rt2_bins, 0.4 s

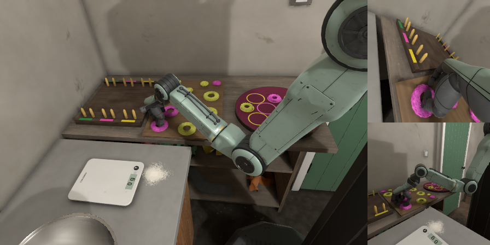R 598 -284 13, 0 0 -100, 72 -69 0, 7, tips 22 37 128, 24 72 130, 8 53 81, -13 49 72. Base. Camera 251 389 642, 24 -72 -66, -97 -25 -8

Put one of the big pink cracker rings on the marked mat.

0 119 126 153 128 128 124 248 128 128 128 128 128 128 128 128 128 128 128 128 128 128 128
